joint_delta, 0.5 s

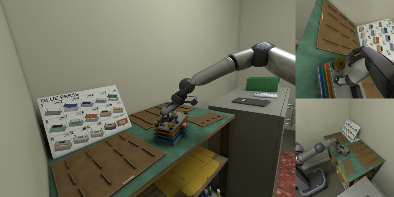R joints 127 21 44 88 -38 -31 -20, 554 19 88, 0 0 -100, 57 82 0, 18, tips 14 18 90, 14 61 91, 5 36 62, -9 34 55. Torso joints 629. Base. Camera 155 427 366, 77 -59 -24, -62 -78 -10

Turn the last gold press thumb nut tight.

R518527486535496509495499t500501499i500500500m500501500r500500500 B500500500
